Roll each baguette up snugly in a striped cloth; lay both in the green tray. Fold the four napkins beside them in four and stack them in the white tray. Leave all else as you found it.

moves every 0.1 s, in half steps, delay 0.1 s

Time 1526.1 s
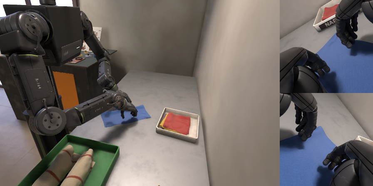C528 R486637434495599515580495560045t513511604i517568605m503568605r489569602l477571592e424585355 L478637456506599486400505492046t513489605i517432606m503431606r490431602l477429592e434578533

R500520500 L499520502498500503500
R499516502499500502500 L497516501
R497514501 L498514499
R497510501 L498510499
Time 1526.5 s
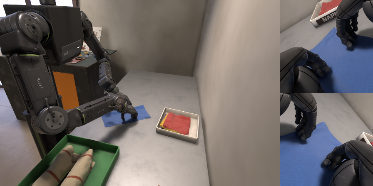C528 R486641434493599514580497560045t513511604i517568605m503568605r489569602l477571592e425586356 L478641456504599485400503492046t513489605i517432606m503431606r490431602l477429592e434579532

R498506499 L498506499
hold
hold
Rt500503500i500497500m500498500r500497500l500498500 Lt500497500i500503500m500503500r500503500l500503500
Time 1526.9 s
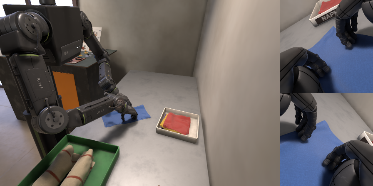C528 R486642435493599514580497560045t513510604i517568605m503568605r489569602l477571592e425586357 L478642456504599485400503492046t513489605i517432606m503431605r490431602l477429592e434579532

Rt500506500i500495500m500495500r500495500l500495500 Lt500494500i500505500m500505500r500505500l500505500
Rr500495500 Lr500505500
Ri500495500m500496500r500495500l500496500 Li500506500m500505500r500505500l500505500
Rt499504500i500496500m500496500r500495500l500495500 Lt499496500i500506500m500505500r500505500l500505500
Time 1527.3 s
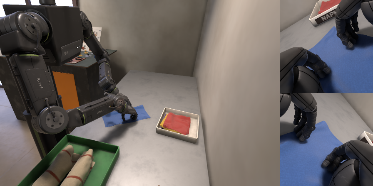C528 R486642435493599514580497560037t513515604i517563605m503564605r490564602l477566592e425586357 L478642456504599485400503492038t513485605i517436606m504435605r490436602l477434592e434579532

Ri500496500m500496500r500494500 Lt499496500i500506500r500505500l500505500
Rt500503500i500496500m500496500r500494500l500495500 Lt500496500i500506500m500505500r500506500l500505500
Rt500503500i500496500m500496500r500494500l500495500 Lt500495500i500506500r500506500l500505500
Rt500503500i500496500r500494500l500495500 L499504502t500495500i500506500m500504501r500506500l500505500
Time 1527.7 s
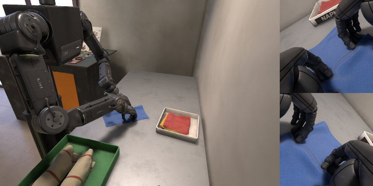C528 R486642435493599514580497560029t513517604i517558605m503560605r490558602l477560592e425586357 L478642456504599484400503492028t513482605i517444606m504439605r490443602l477440592e434579532

Rt500504500i500496500m500496500r500494500l500495500 Lt499495500i500506500m499504501r500506500l500505500
Ri500496500m500497501r500494500l500495500 Lt499495500i500507500m499505500r500506500l500505500
Rt499504500i500495500m500497501r500494500l500495500 Lt499495500i500507500m499505500r500506500l500505500
Rt499504500i500495500m500496500r500494499l500495500 Lt500494500i500508499m500505500r500506500l500505500
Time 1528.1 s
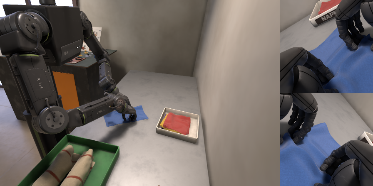C528 R486642435493599514580497560022t513520604i518554605m504555605r490552603l477554592e425586357 L478642456504599484400503492017t513477605i517451606m504444605r490450603l477447592e434579532

Rt500504500i500495500m500496500r500494499l500495500 Lt500494499i500508498m500505500r500506499l500505500
Rt500505500i500494500m500496500r500494500l500494500 Lt499493499i500507498m500505500r500506499l500505500
Rt500505500i500494500m500496501r500495500l500494500 Lt499493500i500505499r500506500l500505500
Rt500505500i500493499m500496500r500495500l500494500 Lt499495499m500502500r500505500l500506500
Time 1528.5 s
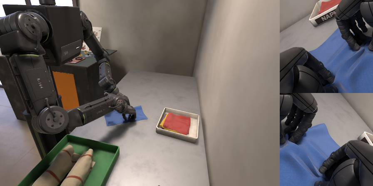C528 R486642435493599514580497560013t513524604i518549606m504550605r490545602l476547592e425586357 L478642456504599484400503492008t513474605i518458605m504449605r489458602l477453592e434579532

Rt500505500i500493499m500495500r500494500l500494500 Lt500493498i500502499r500501500l500504500
Rt500506500i500493499m500496500 Lt501483495i499508497m500504499r500501500l500503500
Rt499506500i500494499m500496501 Lt502475490i498511495m500507498
Rt499507499i500495498m500495500 Lt502473488i498512494
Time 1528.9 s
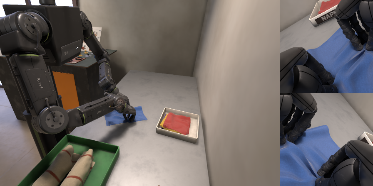C528 R486642435493599514580497560003t514528605i518542606m504545605r490539603l476540592e425586357 L478642456504599484400503492003t513471605i518460605m504451605r489460602l476458592e434579532

Rt499504499i499498499m500499500 Lt502474489m500506498l500502500
Rt500513496i499494498m500497498
Rt501522492i498489496m500495497 Lm500506498r500501500
Rt502527488i498486494m500493497 Li497515493
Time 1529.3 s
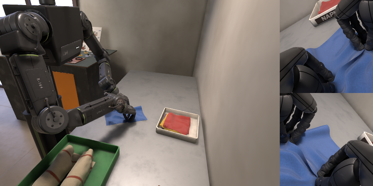C528 R486641435493599514580497560001t514530605i518541605m504545605r490539603l476540592e425586357 L478642456504599484400503492000t511467604i519458606m503452605r489461602l476460592e434579532

Rm500493497 Lt504477489
hold
Rt502527488
hold
Ri498486494m501492497
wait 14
R499504497 L499502502
R499500497 L499498502
R499492497 L499492502
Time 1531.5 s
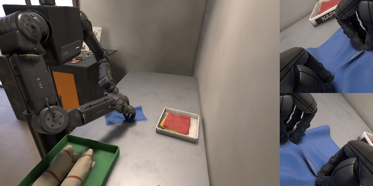C528 R486641435493599514580497560000t513530605i517541605m503544605r490538602l476540592e425586357 L478642456504599484400503492000t510467604i517457606m503452605r489462602l476460592e434579532

R499484497 L499484502
R497478498 L497476501e509492505
R497474498 L497472501
R498472499 L497470498501500498500
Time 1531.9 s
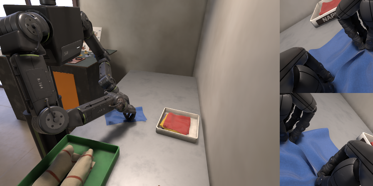C528 R486640434493599514580497560000t513531605i517541605m503543605r490538602l476540592e425585356 L478640456504599485400503492000t510467604i517457606m503453605r489462602l476460592e434578533

R498470499501500498500 L498472499
R498472499 L498472499
R497474501 L498476499
R497480501 L498480499
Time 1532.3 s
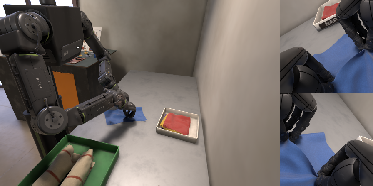C528 R486635434493599514580497560000t513531605i517541605m503542605r490538602l476540592e425585355 L478635456504599485400503492000t510467604i517457606m503453605r489462602l476460592e435577534

R498486499 L498486499
R498492499 L500490500
hold
hold
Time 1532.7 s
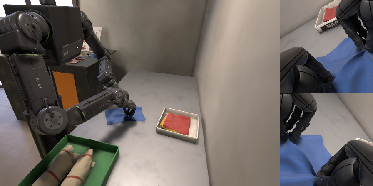C528 R486632434493599514580497560000t513531605i517541605m503542605r490538602l476540592e425584354 L478632456504599485400503492000t510467604i517457606m503453605r489462602l476460592e435577534

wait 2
R498494499 L497494501
R498488499501502498500 L498488499501502498500
R500476500 L500478500
R500468500500504496500 L502468501502504497500
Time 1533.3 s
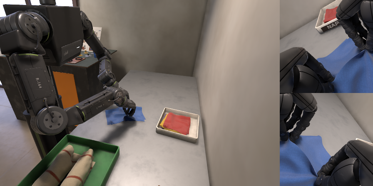C528 R486631434493599515580496560000t513531605i517541605m503542605r490538602l476540592e425584354 L478631456505599485400503492000t510467604i517457606m503453605r489462602l476460592e435577534

R500454500501506494500 L503454502501504494500
R500444500502506492500 L506444501502506492500e516486512
R504434498503508490500 L510434499503508490500e514486511
R506430497504510489500 L514430499503510490500e495498504
